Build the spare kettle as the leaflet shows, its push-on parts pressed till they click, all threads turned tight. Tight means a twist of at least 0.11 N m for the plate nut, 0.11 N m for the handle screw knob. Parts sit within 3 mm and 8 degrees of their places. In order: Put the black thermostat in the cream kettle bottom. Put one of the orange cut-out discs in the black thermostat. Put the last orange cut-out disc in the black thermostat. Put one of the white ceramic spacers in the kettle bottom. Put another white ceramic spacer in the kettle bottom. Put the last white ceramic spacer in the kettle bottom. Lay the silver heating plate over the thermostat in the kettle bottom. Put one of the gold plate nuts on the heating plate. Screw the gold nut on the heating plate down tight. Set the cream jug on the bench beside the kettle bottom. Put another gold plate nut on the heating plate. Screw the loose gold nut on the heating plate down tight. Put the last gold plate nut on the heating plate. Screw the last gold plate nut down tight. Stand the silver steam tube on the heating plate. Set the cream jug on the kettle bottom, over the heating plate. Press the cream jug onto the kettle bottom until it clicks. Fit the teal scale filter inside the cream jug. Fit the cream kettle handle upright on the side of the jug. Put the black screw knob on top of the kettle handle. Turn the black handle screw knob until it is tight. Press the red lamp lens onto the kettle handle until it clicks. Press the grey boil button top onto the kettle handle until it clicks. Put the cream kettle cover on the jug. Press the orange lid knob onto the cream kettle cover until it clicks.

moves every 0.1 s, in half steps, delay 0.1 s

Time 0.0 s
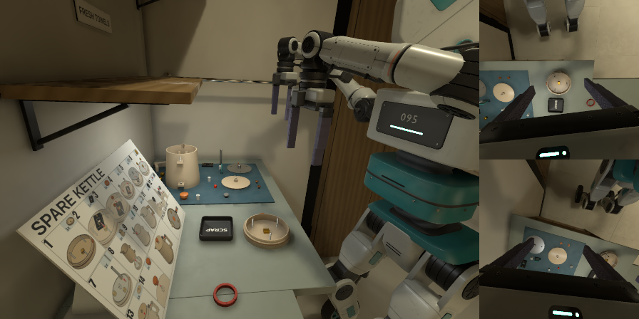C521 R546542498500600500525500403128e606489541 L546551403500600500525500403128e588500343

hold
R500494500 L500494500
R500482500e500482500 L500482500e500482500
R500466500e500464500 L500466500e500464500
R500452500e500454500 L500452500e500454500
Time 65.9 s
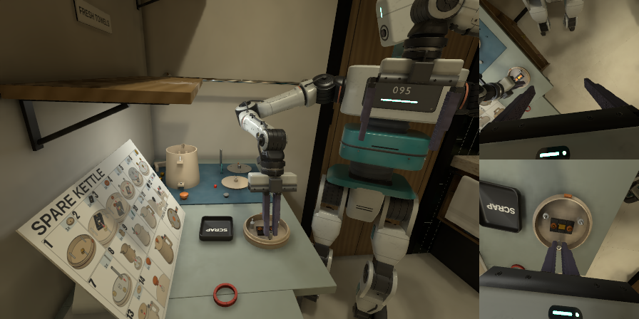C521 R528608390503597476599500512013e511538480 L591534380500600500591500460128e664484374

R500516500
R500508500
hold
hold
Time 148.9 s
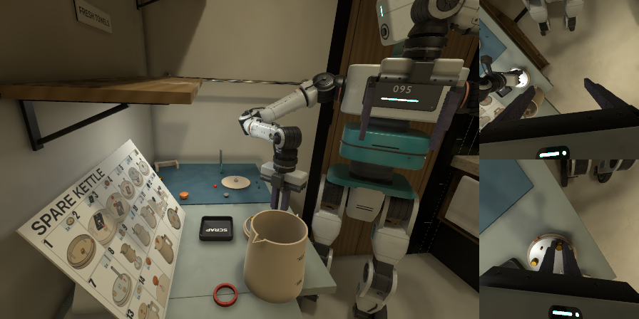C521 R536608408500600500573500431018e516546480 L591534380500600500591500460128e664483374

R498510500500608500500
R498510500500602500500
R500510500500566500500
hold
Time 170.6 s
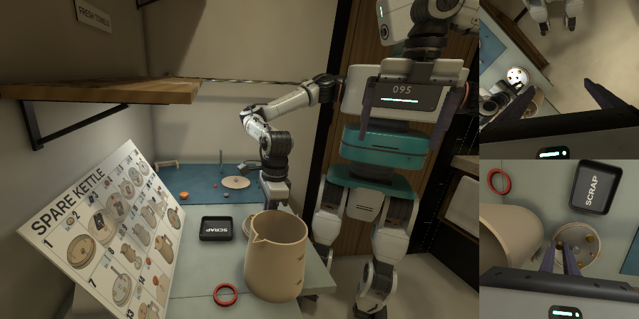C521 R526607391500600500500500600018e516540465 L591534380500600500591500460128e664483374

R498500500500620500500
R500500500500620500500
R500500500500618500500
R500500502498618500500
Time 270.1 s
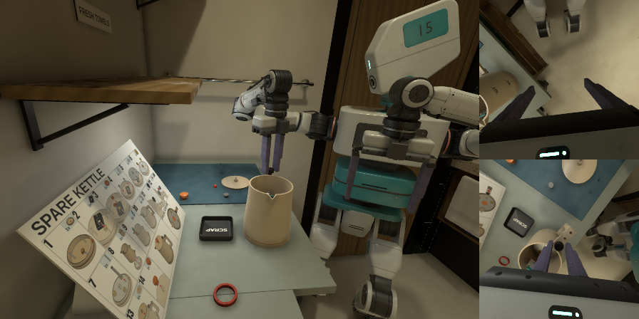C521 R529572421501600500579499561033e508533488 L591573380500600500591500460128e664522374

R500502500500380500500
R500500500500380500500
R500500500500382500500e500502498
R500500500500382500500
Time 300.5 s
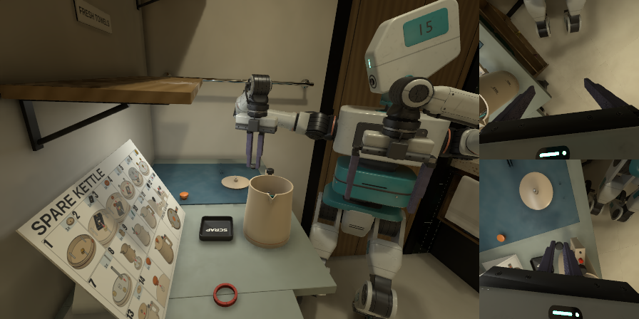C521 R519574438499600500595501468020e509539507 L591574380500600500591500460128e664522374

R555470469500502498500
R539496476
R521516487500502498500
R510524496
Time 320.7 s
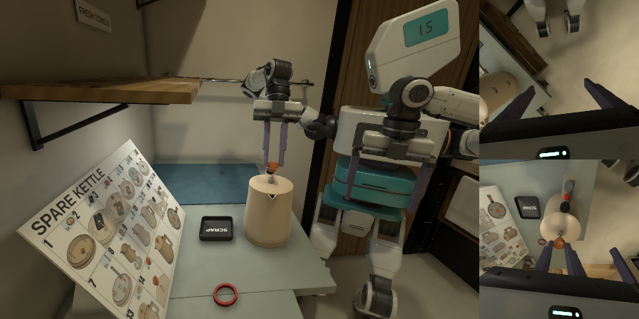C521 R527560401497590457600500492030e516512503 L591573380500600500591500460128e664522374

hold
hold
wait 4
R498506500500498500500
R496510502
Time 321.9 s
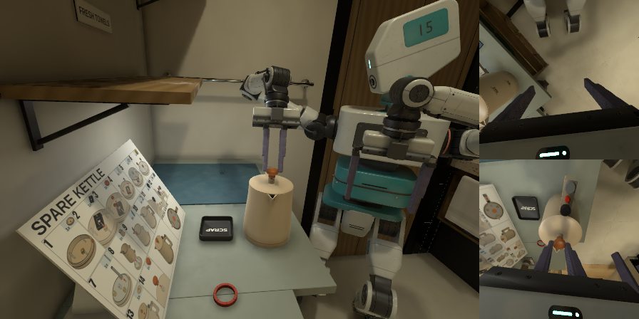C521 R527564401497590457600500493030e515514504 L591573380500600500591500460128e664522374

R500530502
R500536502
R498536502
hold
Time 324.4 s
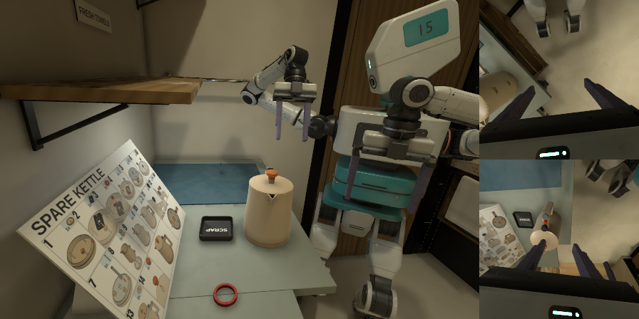C521 R544547427496589456600500493070e517520517 L591573380500600500591500460128e664522374

R502518504
hold
hold
hold
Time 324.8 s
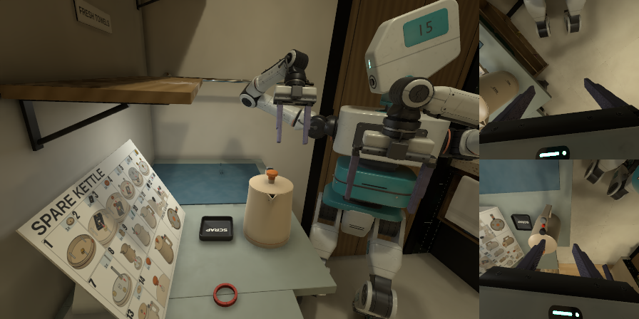C521 R545550428497590456600500493070e516523518 L591573380500600500591500460128e664522374

hold
hold
hold
hold
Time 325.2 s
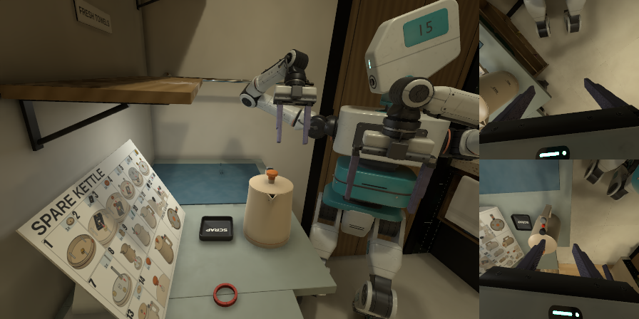C521 R545550428497590456600500493070e516523518 L591573380500600500591500460128e664522374

hold
hold
hold
hold
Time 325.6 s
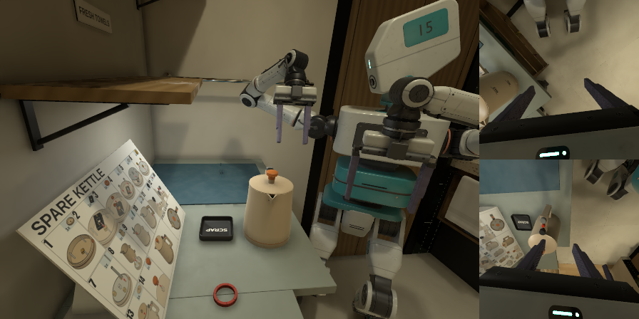C521 R545550428497590456600500493070e516523518 L591573380500600500591500460128e664522374

done
